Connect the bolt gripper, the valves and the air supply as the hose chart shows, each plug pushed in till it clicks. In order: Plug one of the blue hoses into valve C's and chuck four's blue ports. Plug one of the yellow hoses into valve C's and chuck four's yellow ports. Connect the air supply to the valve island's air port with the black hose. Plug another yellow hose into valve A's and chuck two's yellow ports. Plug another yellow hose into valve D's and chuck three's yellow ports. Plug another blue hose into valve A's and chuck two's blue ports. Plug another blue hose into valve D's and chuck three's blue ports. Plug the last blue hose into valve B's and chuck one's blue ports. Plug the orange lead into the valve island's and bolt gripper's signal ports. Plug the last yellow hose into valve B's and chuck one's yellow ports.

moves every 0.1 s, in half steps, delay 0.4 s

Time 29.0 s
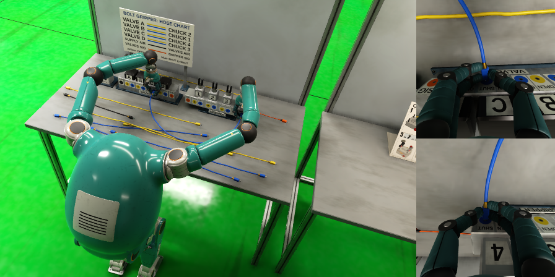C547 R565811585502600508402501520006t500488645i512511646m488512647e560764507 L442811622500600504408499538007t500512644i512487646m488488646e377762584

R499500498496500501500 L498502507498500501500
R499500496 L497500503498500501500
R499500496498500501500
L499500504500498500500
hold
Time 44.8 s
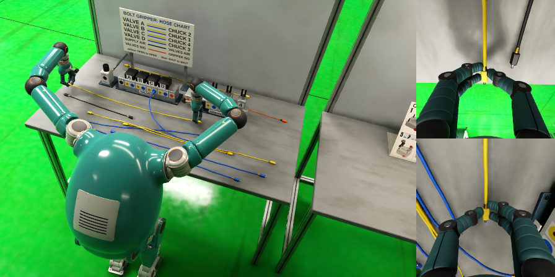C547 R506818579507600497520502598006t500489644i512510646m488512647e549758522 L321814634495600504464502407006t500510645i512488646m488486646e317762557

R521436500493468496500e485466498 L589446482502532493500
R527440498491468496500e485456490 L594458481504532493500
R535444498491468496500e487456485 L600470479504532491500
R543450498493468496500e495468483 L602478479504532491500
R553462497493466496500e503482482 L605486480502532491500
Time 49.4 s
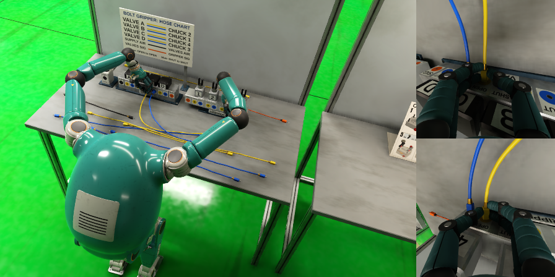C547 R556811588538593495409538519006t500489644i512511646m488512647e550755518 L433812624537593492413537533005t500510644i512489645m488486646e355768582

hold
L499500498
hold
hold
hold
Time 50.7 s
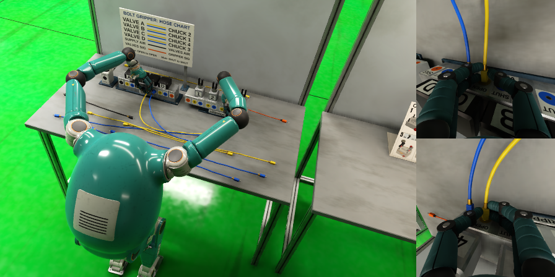C547 R556810588536593493409537518013t500485644i512514646m488515646e550755518 L432811624536593490413537531013t500515644i512486646m488484646e355768582

R471462473507536504500t500501500e499478488 L485472484496474509500
R465462473507536504500e498476486 L484470480496474507500
R459466472507536504500 L484470480496472507500
R457470473506536505500 L482470480496472507500
R453474474506536505500 L480474481496472507500e483472486
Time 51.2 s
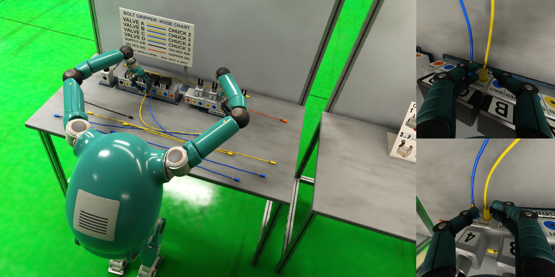C547 R551802583533594490414534538023t500479645i512519646m488519646e550751516 L429805621534594494407534515023t500520645i512481646m488481646e351764580

R450476477507536504500 L476474482496472507500
R448478478507536504500 L474474483496474507500
R446482480506536505500 L473478485496474507500
R445484483506534505500 L471480486496472507500
R445486483507534504500 L469480488496472507500
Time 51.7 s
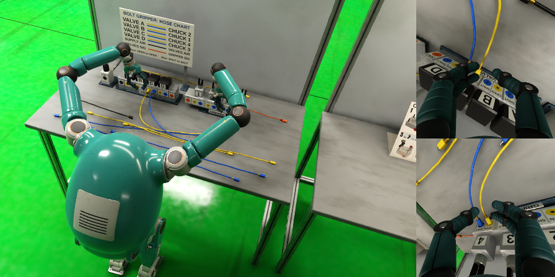C547 R540795577526596488428528564022t500480646i512519646m488519646e550747514 L425798617529596499404529492023t500520645i512481646m488481646e347759578

R443486483507536504500e491480496 L468482489496474507500
R443488483507536504500e489480499 L466484491496472507500
R444490485506536505500 L465486494496472507500
R444492485506536505500 L463490494496472507500
R442494488507536504500 L463492496496474507500
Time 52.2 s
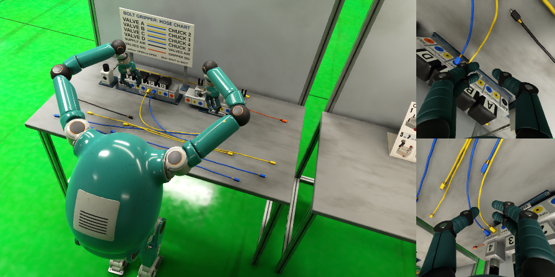C547 R526790571519597487452520585022t500480646i512519646m488519646e549745513 L417792613522598502408521467023t500520645i512481646m488481646e343754574

R442496488507536504500 L462494497496474507500
R440498488507536504500 L462498499496472507500
R440500488507536504500 L463502500496472507500
R440502488507536504500 L463506500496472507500
R442506488507536504500e488484501 L465510500496472507500
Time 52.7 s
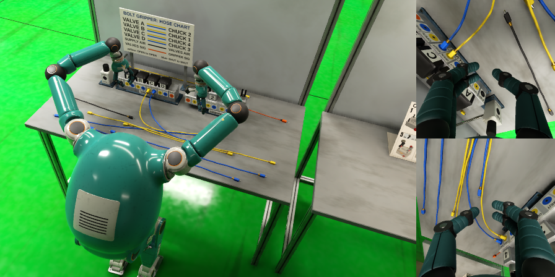C547 R508788567510599489486512598022t500480646i512519646m488519646e547740513 L406789611514599503420513442023t500520645i512481646m488481646e337752570

R443512490507536504500e485484504 L467518501496474507500
R445518491507536504500 L471526502496474507500
R457526494506536505500e498506509 L482530503496472507500e498500499
R469530494506534505500e505516509 L490528503496472507500
R482530497506528505500e509516504 L496522501498480507500
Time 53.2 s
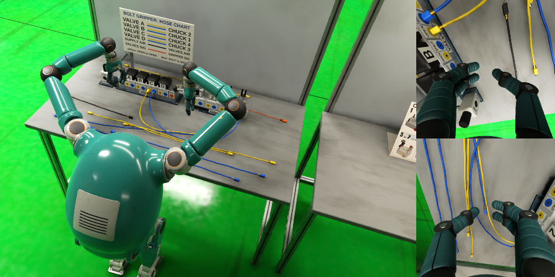C547 R494789563505600494515505599022t500480646i512519646m488519646e544738513 L397791611507600503435507424023t500520645i512481646m488481646e334752568

R491522498505520503500 L498516499497486505500
R498512501
R500504500 L500504500
L500502500500500500500
L500500500
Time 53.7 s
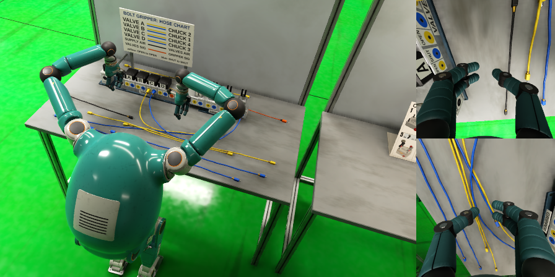C547 R485796562500600499545501589022t500480646i512519646m488519646e544739515 L393798611500600500454501411023t500520645i512481646m488481646e333753568

hold
hold
hold
L502498499
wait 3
B500501501
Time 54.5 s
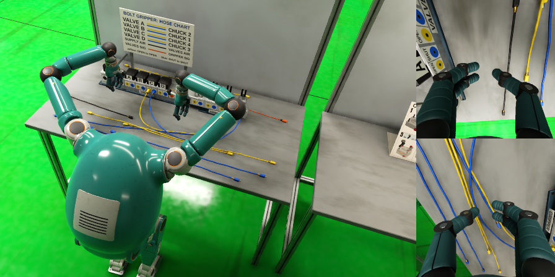C547 R485797562500600499545501589022t500480646i512519646m488519646e544739515 L393798611500600500455500411023t500520645i512481646m488481646e333753568

B500505503
B500512505
B499518507
B499523510
B499528512
B500532514
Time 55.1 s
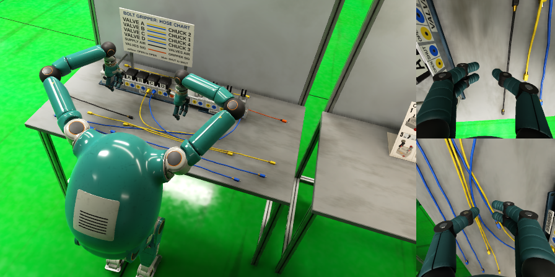C547 R483797562499600499545501589022t500480646i512519646m488519646e543739516 L391798611500600500456500410023t500520645i512481646m488481646e332753568

B500534515
B499535516
L500500500 B499536515
B499535515
B499533514
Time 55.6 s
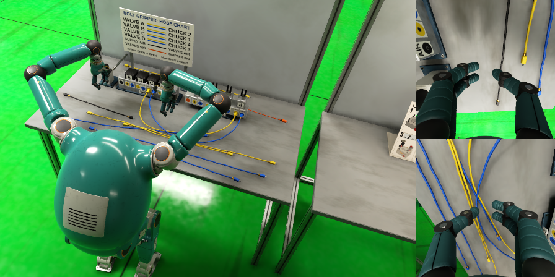C547 R465797568500600499541501591022t500480646i512519646m488519646e528739524 L371798613500600500459500409023t500520645i512481646m488481646e316753567

B499530513
B500526511
B500521509
B500515507
B500509505
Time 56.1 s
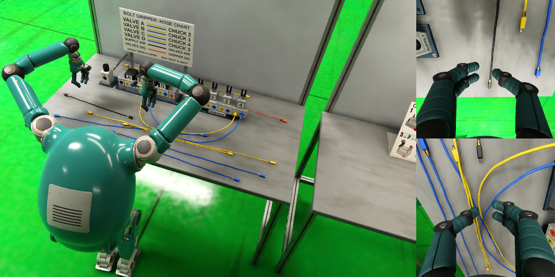C547 R439797575500600499535501594022t500480646i512519646m488519646e503739535 L342798614500600500465500406023t500520645i512481646m488481646e288753565

hold
hold
R498500501 L498500501
R481504508 L481502506
R460508514 L460508514
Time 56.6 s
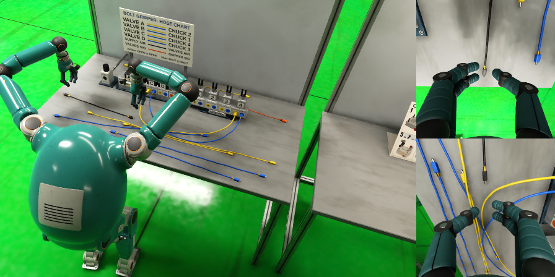C547 R429797578500600499533501594022t500480646i512519646m488519646e494739539 L332798614500600500467500406023t500520645i512481646m488481646e279753564

R449524519 L449524517
R447536520 L447536518
R462540513502502499500 L460538514
R479532508 L478532509
R492518502 L490518503
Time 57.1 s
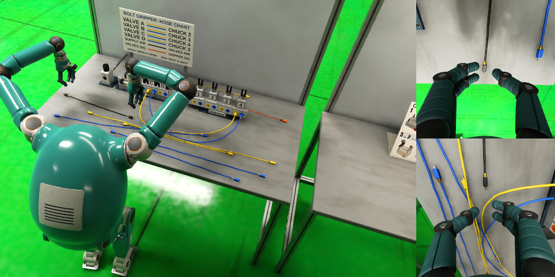C547 R424798579500600499533501594022t500480646i512519646m488519646e491739542 L327799616500600500467500406023t500520645i512481646m488481646e277754563

hold
hold
R500500500
hold
hold
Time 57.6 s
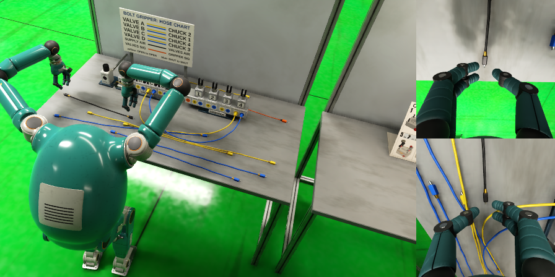C547 R417806582500600500534500594022t500480646i512519646m488519646e484741549 L319807618500600500467500406023t500520645i512481646m488481646e273757560

hold
hold
R498500501 L500500500500498500500
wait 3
R495520504499500496500 L504520499502504506500
R489542505496502493500e475506520 L508540500503506510500
R488556508495502491500 L511554501503506510500
R492556507498502492500 L509556502504504507500
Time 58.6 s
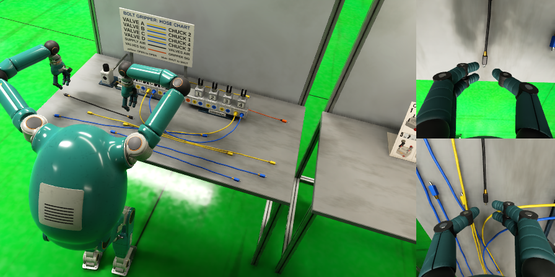C547 R417806582500600500534500594022t500480646i512519646m488519646e484741549 L319807618500600500468500405023t500520645i512481646m488481646e273757560

R495552504499500496500 L506550498e501506504
R498542501499500498500 L502538499
R499528498 L502524499
R499518498 L500518500
R500508500 L500508500
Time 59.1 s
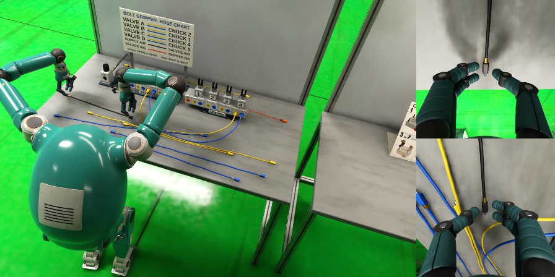C547 R415818583506600497535500594022t500480646i512519646m488519646e479744554 L321818618493600503464500407023t500520645i512481646m488481646e274760562

Lt500497499i500501500m500502499
Ri500500501 Lt500492498i500505499m500506498
Lt500487496i500509498m500510497
Rt500505500i500497501m500496500 Lt500486495i500511497m500511497
Ri500496501 Lt500485494i500513496m500513496
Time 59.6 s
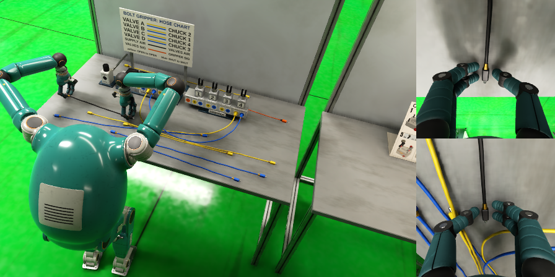C547 R414823583506600498535500594022t500480646i512519646m488519646e478747556 L321823618493600503464501407022t500520645i512481646m488481646e274761562

R500502500t500506500i500496500m500496500 Lt500486493i500512496m500513495
Rt500506500i500495500m500495500
Rt500506500i500495500 Li500512496m500513495
Rt500501500i500495500m500498500 L498502499t500486494
Ri500495500m500501500
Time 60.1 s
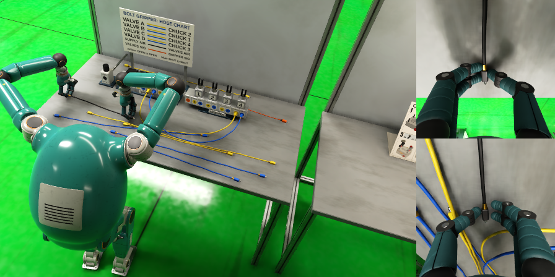C547 R414823583506600498535500594016t500484646i512517647m488516646e478747556 L322823618494600503464501407007t500511643i512487644m488487645e274761562

Rt500506498i500497499m500496499
Rt500515494i500493497m500489496 L498502501
Rt500522489i500486493m500484493
Rt500522488i500484493m500482493
hold
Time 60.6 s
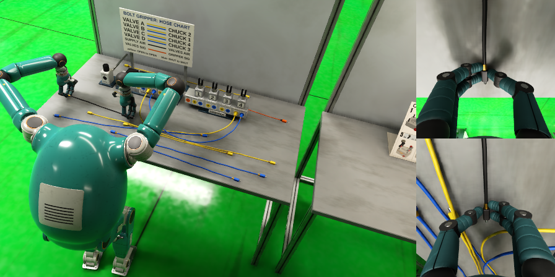C547 R414823583506600498535500594009t500487646i512512647m488515647e478747556 L321823618494600503464501407006t500511643i512488644m488487645e274761562

hold
hold
hold
hold
hold
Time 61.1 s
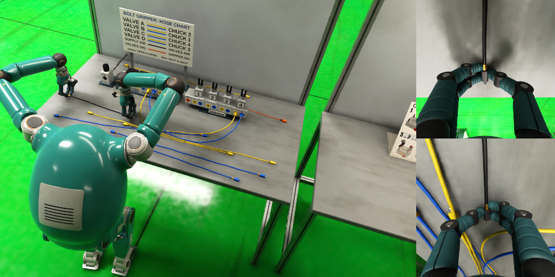C547 R414823583506600498535500594006t500490645i512512646m488514647e478747556 L321823618494600503464501407006t500511643i512488645m488487645e274761562

hold
R502486499500496500500 L498488501500504500500
R502468499500488500500 L498470501500510500500
R500450500502476501500 L500450500501520498500t500487494i500510496m500512496
R498440501504468501500 L502440499503530495500t500491496i500508497m500509497
R497430503506464500500e503472482 L502434501503534495500
R496426507505462503500e501470481 L505430503503534495500
R493426512505462503500 L511428503501534496500m500510497
R490428517504462501500 L516428506503534495500
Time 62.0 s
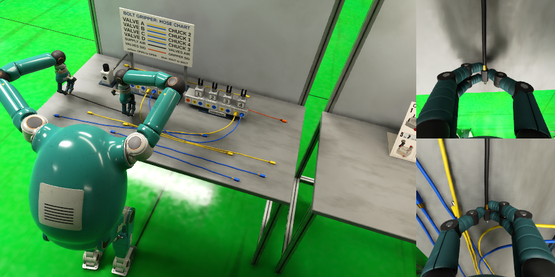C547 R414817583506600499526499597005t500491645i512512646m488514647e479745554 L321817618495600504457501410006t500511643i512488645m488487645e273759561

R486432525504462501500 L523432508503534495500e519478509
R482436532504462501500 L530436510503534495500e525476514
R477446542505462503500 L541442513503534495500
R471456550507462502500 L551452516503534495500
R469472557506462500500 L558468521503534495500
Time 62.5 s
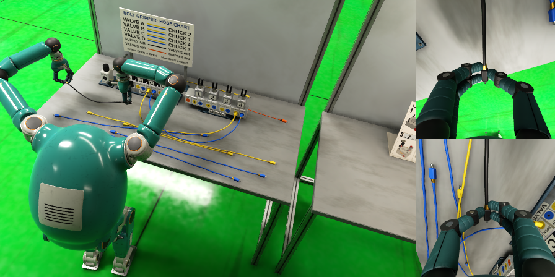C547 R413798586504600506492495600005t500491645i512512646m488514647e479738551 L324799619501600507431506428007t500511643i512488645m488487646e274756561

R464484563506462500500 L565482523503534495500
R465498564505462503500 L567496524503534495500
R465508564507462502500e457518523 L567508524503534495500
R467520564507462502500e457520523 L563522523503532495500e541506526
R468530561507462502500 L559532522503532495500e538508524
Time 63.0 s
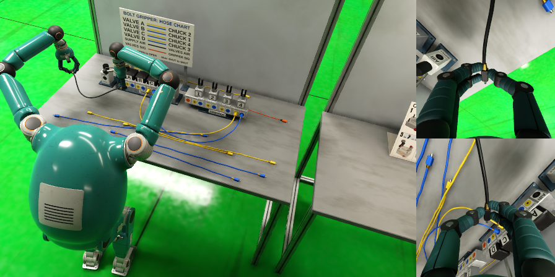C547 R406784598500599511458490590005t500491645i512512646m488514647e470737554 L336785623509599507412511454007t500511643i512488645m488487646e283751567

R473540556507462502500 L554542522505534494500
R478548552507462502500 L548552521505534494500
R480556547507462502500 L540556522503534495500
R485560540507462502500 L531560520503534495500
R492562529506462500500 L522560517503534495500
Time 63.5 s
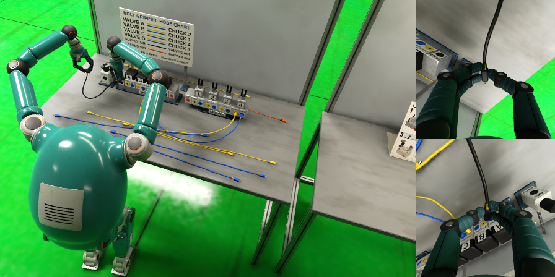C547 R396788615494599514429486569005t500491645i512512646m488515647e458743561 L353788630515599506403516483007t500511643i512488645m488487646e295752575

R496558522506464500500 L514556513502532493500
R498546515505468503500 L509546510503528495500
R501534510505472503500e511516503 L504536507503524495500
R504522505504482501500e509508502 L503522503503516497500
R501514502502490499500 L501512502501508498500
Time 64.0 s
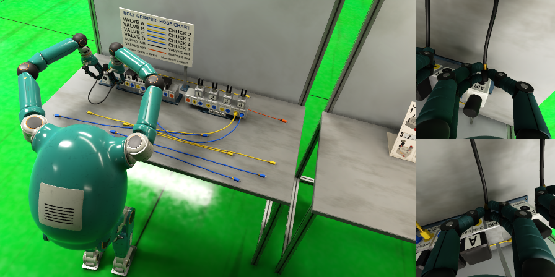C547 R391802626487598516410482539005t500491645i512512646m488515647e453755566 L363803635521598502403520516007t500511643i512488645m488487646e301761580

hold
hold
hold
hold
hold
